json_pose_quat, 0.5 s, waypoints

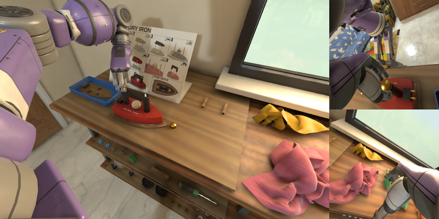R 462 -202 218, 0 0 -100, 100 0 0, 96, tips 15 -12 123, 21 106 124, 4 106 125, -13 107 122. L 425 479 148, 1 0 -100, 69 73 0, 32, tips 15 -23 124, 24 -70 125, 6 -71 125, -10 -40 66. Base. Head 41 43. Camera 175 54 459, 55 48 -68, 65 -76 0
{"right": {"position": [0.462, -0.202, 0.218], "rotation": [0.000, -0.707, -0.707, 0.000], "gripper": 0.096, "thumb": [0.015, -0.012, 0.123], "index": [0.021, 0.106, 0.124], "middle": [0.004, 0.106, 0.125], "ring": [-0.013, 0.107, 0.122]}, "left": {"position": [0.425, 0.479, 0.148], "rotation": [0.002, 0.370, 0.929, 0.001], "gripper": 0.032, "thumb": [0.015, -0.023, 0.124], "index": [0.024, -0.070, 0.125], "middle": [0.006, -0.071, 0.125], "ring": [-0.010, -0.040, 0.066]}, "base": [0.000, 0.000, 0.000], "head": [0.713, 0.751]}

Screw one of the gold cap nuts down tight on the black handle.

{"left": {"rotation": [0.000, -0.080, 0.997, 0.002], "middle": [0.006, -0.070, 0.125], "ring": [-0.010, -0.040, 0.065]}, "head": [0.712, 0.751]}
